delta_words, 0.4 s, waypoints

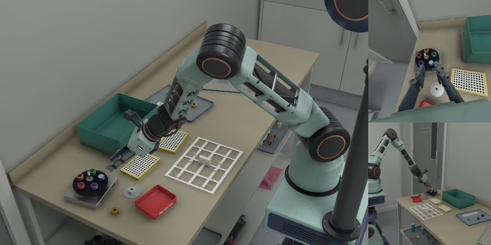R -244 906 1046, -68 72 13, 18 -1 98, 29. Base. Camera 1035, -1 59 81, 100 3 0

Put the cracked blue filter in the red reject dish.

R left 48 down 21 away 11 cw 2 B500500500
